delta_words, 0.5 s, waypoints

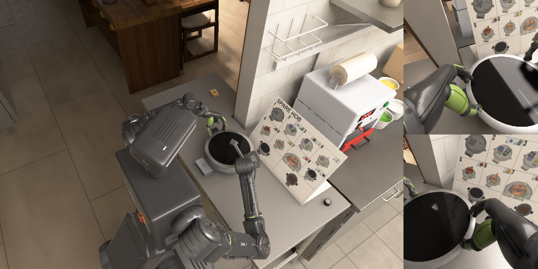R 214 1113 789, -27 88 40, 84 2 53, 63, tips 15 8 124, 23 86 125, 7 86 125, -10 40 66, -21 39 59. L 103 1113 965, 22 88 -41, -85 -3 -53, 62, tips 15 -8 125, 23 -85 125, 6 -85 125, -10 -40 66, -22 -40 59. Base. Camera 1205, 2 76 65, 100 -2 0

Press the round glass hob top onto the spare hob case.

R left 1 down 14 near 1 tipaway 0 close 1t500500500i500501500m499499501r500500500l500500500 L left 2 down 14 near 2 tipaway 0 open 1t500500500i500500500m500499501l501500500 B500500500
